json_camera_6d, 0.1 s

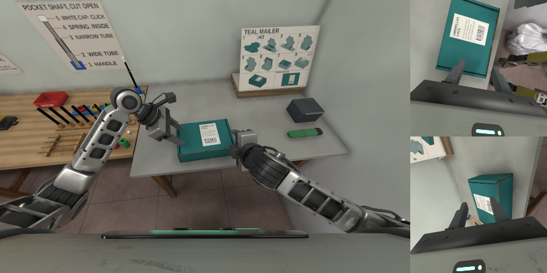R 106 12 489, -13 -29 95, 10 95 30, 50. L -93 -6 504, 52 42 75, 17 81 -57, 60. Base. Head 0 55. Camera 1326, 0 -57 -82
{"right": {"position": [0.106, 0.012, 0.489], "rotation": [0.986, -0.135, 0.097, 0.101, 0.949, 0.300], "gripper": 0.050}, "left": {"position": [-0.093, -0.006, 0.504], "rotation": [0.838, -0.418, -0.350, 0.167, 0.807, -0.566], "gripper": 0.060}, "base": [0.000, 0.000, 0.000], "head": [-0.001, 0.960]}

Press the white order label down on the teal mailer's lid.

{"done": true}
